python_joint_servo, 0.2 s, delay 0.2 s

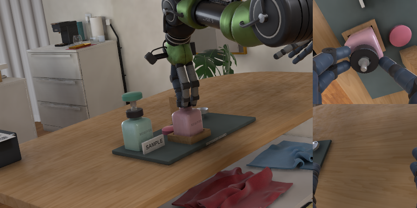R joints 35 5 77 72 -102 21, 546 -294 132, 72 42 -55, 35 -91 -24, 126, tips 0 -75 146, 12 74 147, -12 74 147. L joints -10 -1 100 7 -60 169, 516 131 113, 0 0 -100, 94 -33 0, 40, tips 0 29 145, 12 -28 146, -12 -28 147. Torso joints 815. Base. Camera -446 903 407, 79 -56 -23, -60 -79 -14
right.servo_j([0.616, 0.082, 1.340, 1.257, -1.787, 0.365])
right.gripper.move(0.126)
right.move_thumb(0.000, -0.075, 0.146)
right.move_index(0.012, 0.074, 0.147)
right.move_middle(-0.012, 0.074, 0.147)
left.servo_j([-0.175, -0.023, 1.751, 0.125, -1.040, 2.951])
left.gripper.move(0.040)
left.move_thumb(0.000, 0.029, 0.145)
left.move_index(0.012, -0.028, 0.146)
left.move_middle(-0.012, -0.028, 0.147)
torso.move(0.815)
base.move(0.000, 0.000, 0.000)

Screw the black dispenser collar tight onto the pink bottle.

left.servo_j([-0.164, -0.020, 1.748, 0.180, -1.053, 2.862])
left.gripper.move(0.031)
left.move_thumb(0.000, 0.025, 0.145)
left.move_index(0.012, -0.024, 0.146)
left.move_middle(-0.012, -0.023, 0.147)
